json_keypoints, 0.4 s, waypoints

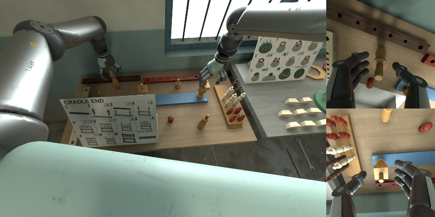R 605 -178 933, 0 1 -100, -22 98 1, 66, tips 0 -43 145, 23 41 147, 0 41 147, -23 40 147. L 667 418 845, -2 3 -100, 47 -88 -4, 55, tips 0 37 145, 23 -35 147, 0 -35 147, -23 -36 147. Base. Head 8 60. Camera 123 10 1445, 49 7 -87, 14 -99 0
{"right": {"points": [605.0, -178.4, 1053.2, 614.4, -219.6, 933.0, 595.3, -135.6, 933.5], "thumb": [0.0, -42.9, 145.5], "index": [23.0, 40.8, 146.9], "middle": [0.0, 41.0, 147.0], "ring": [-23.0, 40.4, 147.0]}, "left": {"points": [669.5, 414.0, 964.6, 684.6, 384.7, 843.3, 649.3, 450.8, 846.1], "thumb": [0.0, 37.3, 145.3], "index": [23.0, -35.2, 146.7], "middle": [0.0, -35.4, 146.9], "ring": [-23.0, -35.6, 146.9]}, "base": [0.0, 0.0, 0.000], "head": [0.136, 1.048]}

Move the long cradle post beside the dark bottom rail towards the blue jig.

{"right": {"points": [605.4, -177.7, 1054.0, 614.9, -219.6, 933.7, 595.5, -134.2, 934.3], "thumb": [0.0, -43.8, 145.4], "index": [23.0, 40.5, 146.9], "middle": [0.0, 40.6, 147.0], "ring": [-23.0, 40.8, 147.1]}, "left": {"points": [668.7, 414.2, 964.7, 683.3, 386.8, 843.5, 650.5, 449.4, 846.1], "thumb": [0.0, 31.3, 145.3], "index": [23.0, -31.9, 147.2], "middle": [0.0, -32.1, 147.4], "ring": [-23.0, -32.3, 147.4]}}
